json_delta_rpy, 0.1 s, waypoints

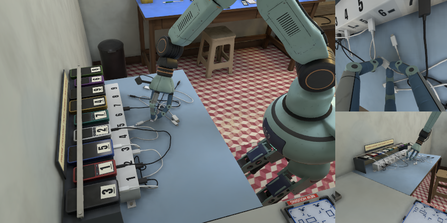R 481 -122 32, 31 41 -86, -53 -67 -52, 13, tips 0 -30 146, 7 0 146, -7 0 146. Base. Camera 615 573 672, -18 -73 -66, -97 25 0

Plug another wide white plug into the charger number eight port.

{"arm": {"position": {"x": -0.7, "y": -0.7, "z": 2.0}, "rotation": {"roll": 7.3, "pitch": -5.6, "yaw": -0.4}, "grip": 0.12, "thumb": {"thumb_x": 0.0, "thumb_y": 14.3, "thumb_z": -5.8}, "index": {"index_x": -22.5, "index_y": -8.9, "index_z": -15.4}, "middle": {"middle_x": 22.0, "middle_y": -9.0, "middle_z": -15.4}}, "base": {"forward": 0.1, "left": -0.2, "turn_left": 0.0}}
